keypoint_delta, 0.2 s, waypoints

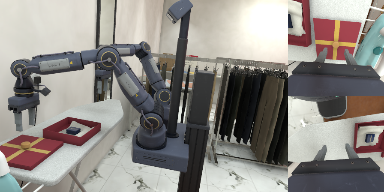R -217 268 1191, 0 100 0, -27 0 -96, 63. L -438 341 780, 0 100 0, -19 0 -98, 56. Base. Camera 1339, 2 23 97, 100 -9 0

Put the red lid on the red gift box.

R507496514501499500500499500 L500500500500500500500500500 B500500500
